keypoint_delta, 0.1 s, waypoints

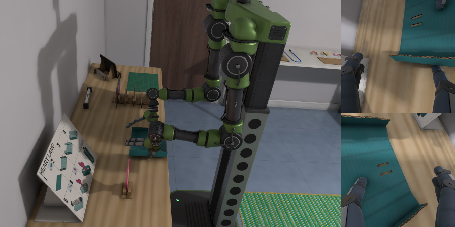R -75 1046 1451, -52 71 -49, -86 -45 26, 126, tips 0 -71 147, 12 74 147, -12 74 147. L -63 1029 1280, -60 69 41, 78 63 8, 126, tips 0 75 146, 12 -74 147, -12 -74 147. Base. Camera 1098, 5 53 85, 100 -10 0

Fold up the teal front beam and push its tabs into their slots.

R503512497490503505496493504t500493497i500500500m500500500 L498494516500500501500500499t500500500i500500500m500499500 B500500500
